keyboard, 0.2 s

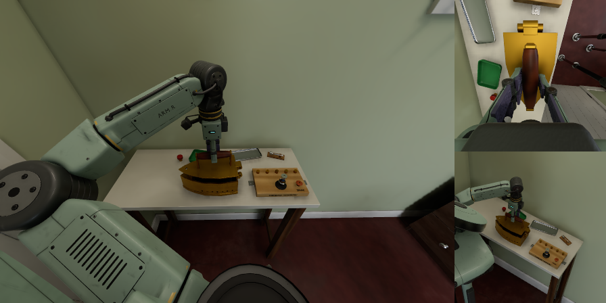R -47 353 387, 0 100 0, 12 0 -99, 28. Base. Camera 519, 0 66 75, 100 0 0

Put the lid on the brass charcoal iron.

> f3 s1 x14
